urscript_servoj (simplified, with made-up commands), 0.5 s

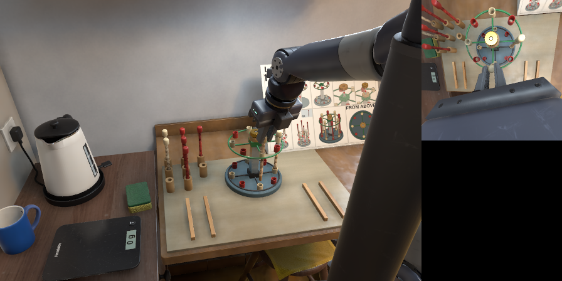R joints -31 15 96 1 49 -2, 438 230 198, 28 19 -94, 53 -85 -1, 14. Torso joints 472. Base. Camera -265 261 623, 84 13 -53, 14 -99 -2
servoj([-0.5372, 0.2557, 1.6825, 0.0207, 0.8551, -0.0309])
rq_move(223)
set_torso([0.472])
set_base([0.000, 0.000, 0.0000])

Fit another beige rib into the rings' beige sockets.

servoj([-0.5382, 0.2950, 1.7349, 0.0219, 0.7626, -0.0322])
rq_move(255)
